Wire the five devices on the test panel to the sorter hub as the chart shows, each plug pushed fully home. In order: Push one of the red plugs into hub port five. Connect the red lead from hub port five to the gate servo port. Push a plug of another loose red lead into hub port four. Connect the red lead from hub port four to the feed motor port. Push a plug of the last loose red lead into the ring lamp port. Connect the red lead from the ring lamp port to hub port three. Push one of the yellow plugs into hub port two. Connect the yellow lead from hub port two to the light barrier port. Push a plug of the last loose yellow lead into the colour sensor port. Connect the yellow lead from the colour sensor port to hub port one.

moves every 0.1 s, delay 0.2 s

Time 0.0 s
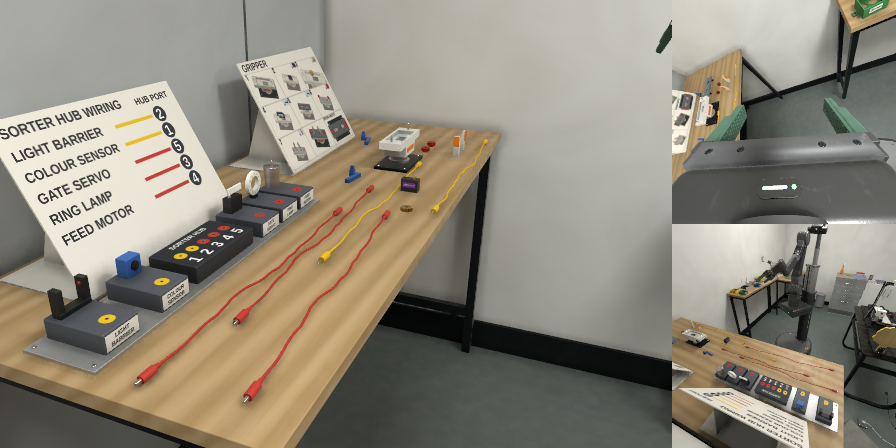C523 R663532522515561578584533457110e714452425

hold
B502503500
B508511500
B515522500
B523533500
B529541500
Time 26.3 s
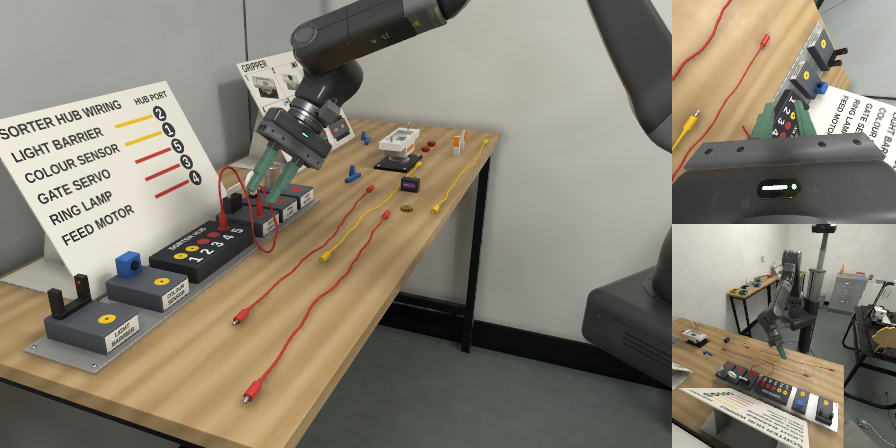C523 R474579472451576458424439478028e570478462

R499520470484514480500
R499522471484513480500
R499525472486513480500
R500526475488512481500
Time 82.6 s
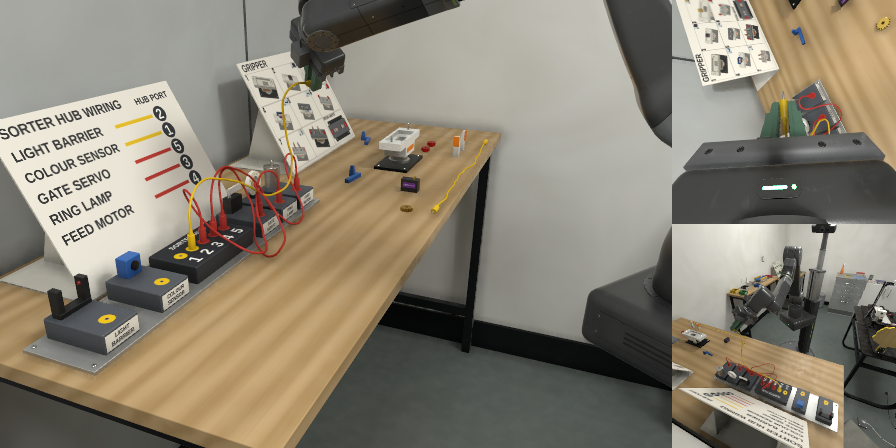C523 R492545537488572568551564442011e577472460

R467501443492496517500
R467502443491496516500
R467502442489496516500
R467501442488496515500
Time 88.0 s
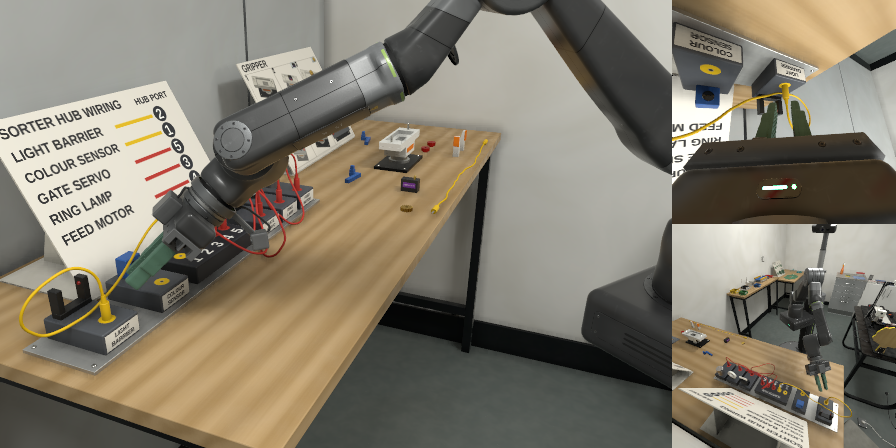C523 R438589429429567478525494403028e552495433

R540481539480512490500
R543490543479513489500
R545497545480513488500
R546499547480513487500
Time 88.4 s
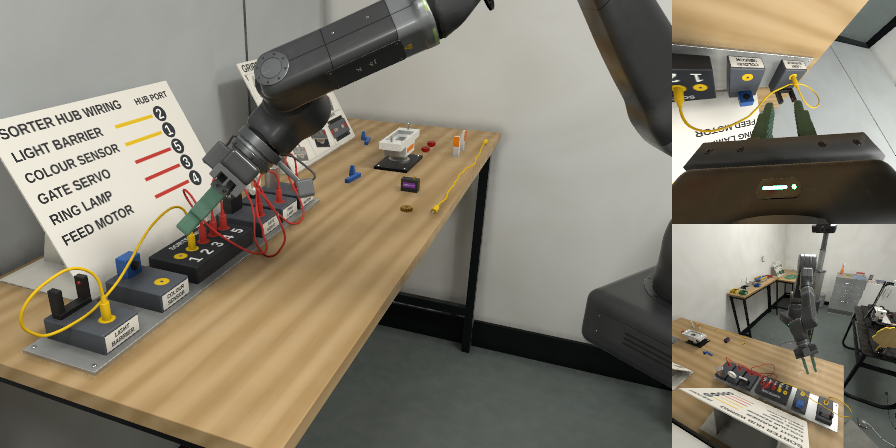C523 R454578443433569471508468406028e564480442

R546500547480514486500
R547500548481514486500
R547500547482514486500
R547500548482515485500
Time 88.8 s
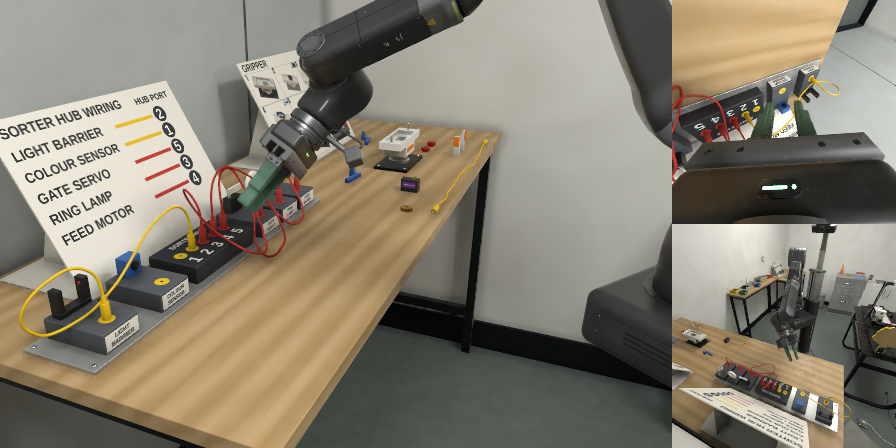C523 R473578463439571464482443420028e573474455

R547501548483515484500
R547500548483514484500
R547500547484515484500
R547500548485515483500
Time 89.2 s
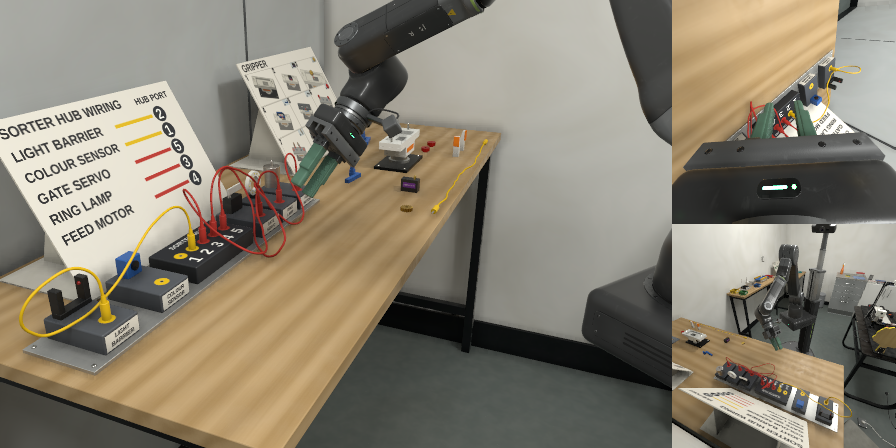C523 R493578483446573458453432443028e581471467

R547501548486515483500
R547502548486516483500
R547505547486516482500
R546509547487516481500
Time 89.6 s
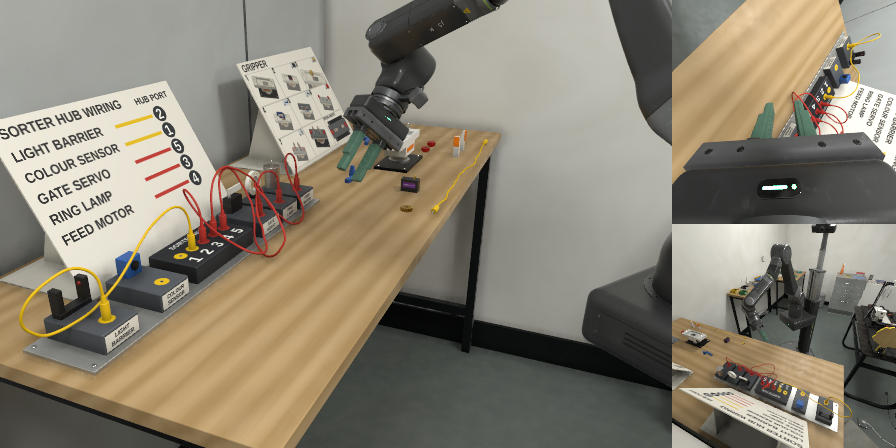C523 R513578503453575452428437471028e587472478

R545515546488516481500
R544518546489516481500
R544521545490516481500
R544523545491516481500
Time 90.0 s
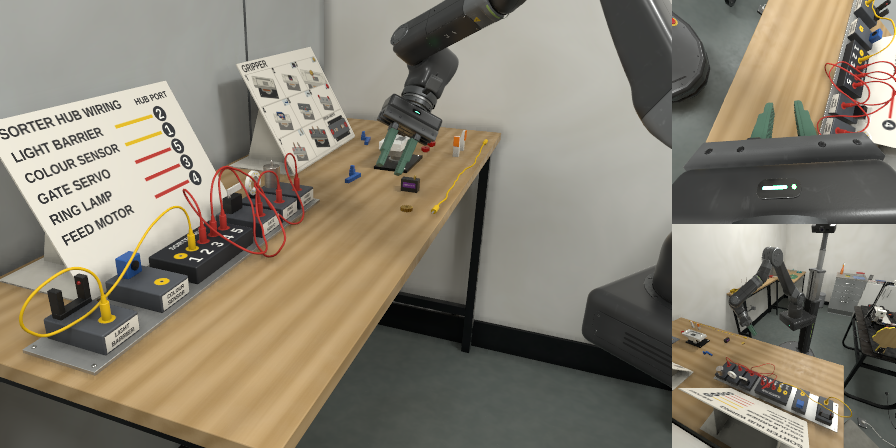C523 R532583522462576448410456502028e592476491

R543524543491516482500
R540525541492516482500
R533526534494513485500
R525525525496510489500
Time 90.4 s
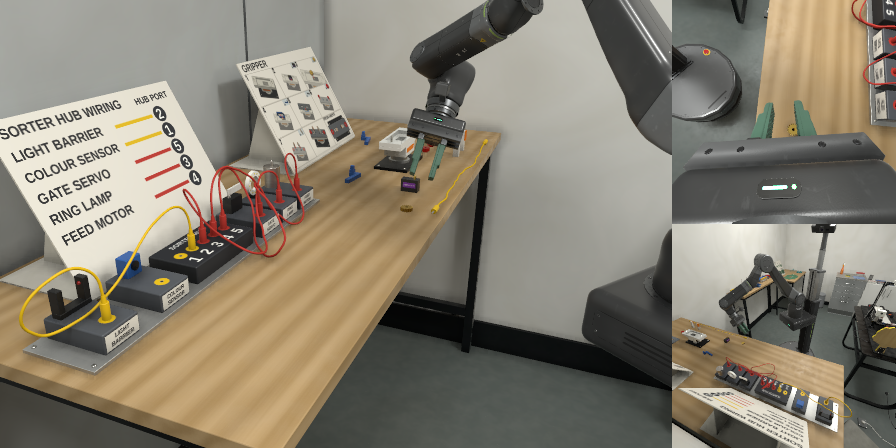C523 R550593541470578445406483528028e595485505

R515520515498506493500
R508515507500503496500
R503508502
hold
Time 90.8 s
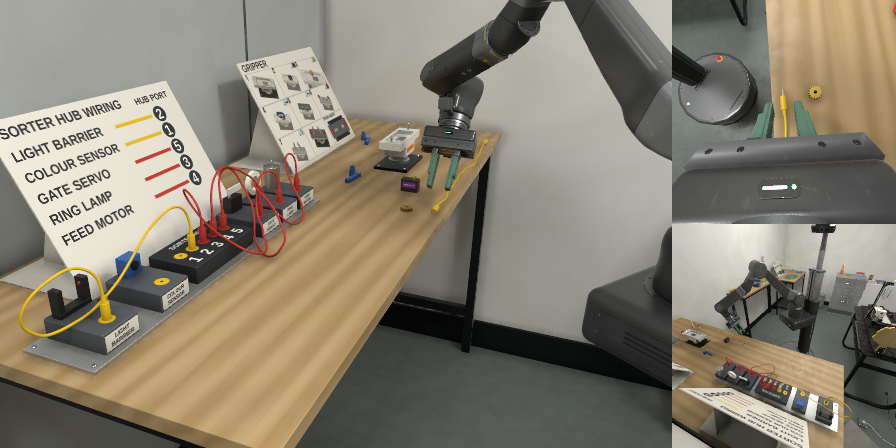C523 R560602551474578444409499541028e596494516

R500499499
hold
R500499499
hold
